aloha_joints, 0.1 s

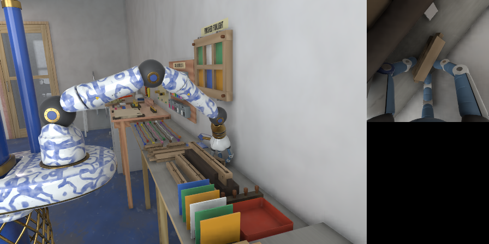R joints 10 65 18 68 10 36 -26, 697 92 826, 22 36 -91, 93 21 30, 35, tips 0 -35 147, 18 11 146, -18 10 147. Torso joints 565. Base. Camera 231 -914 1263, 27 94 -22, 96 -29 -4
[0.166, 1.131, 0.311, 1.195, 0.166, 0.634, -0.457, 0.25, 0.000, -0.035, 0.147, 0.018, 0.011, 0.146, -0.018, 0.010, 0.147, 0.565, 0.000, 0.000, 0.000]

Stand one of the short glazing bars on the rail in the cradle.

[0.144, 1.153, 0.288, 1.135, 0.155, 0.709, -0.431, 0.25, 0.000, -0.036, 0.147, 0.018, 0.010, 0.146, -0.019, 0.010, 0.147, 0.565, 0.000, 0.000, 0.000]
